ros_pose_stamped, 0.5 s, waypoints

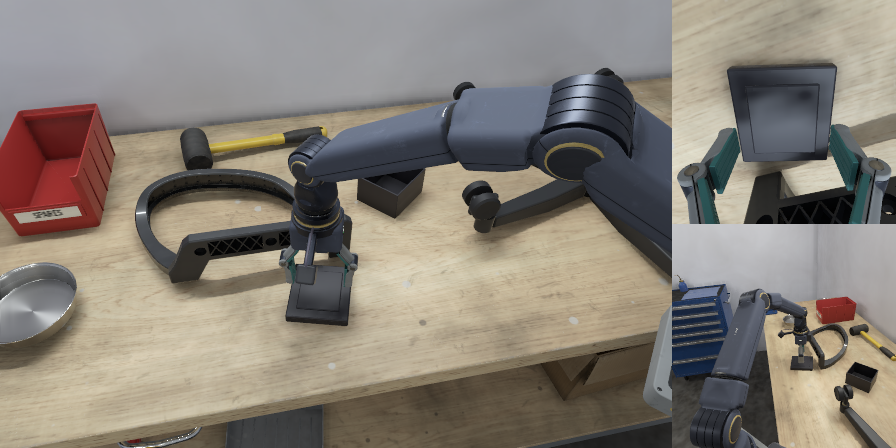R 633 120 51, 0 0 -100, 87 49 0, 77. Camera 347 498 646, 39 -58 -71, -83 -56 0
pose: {position: {x: 0.6325, y: 0.1202, z: 0.0513}, orientation: {x: 0.505, y: 0.863, z: -0.002, w: 0.001}}
gripper: {position: 0.0770}

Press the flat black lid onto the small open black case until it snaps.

pose: {position: {x: 0.6325, y: 0.1204, z: 0.0359}, orientation: {x: 0.511, y: 0.860, z: -0.002, w: 0.001}}
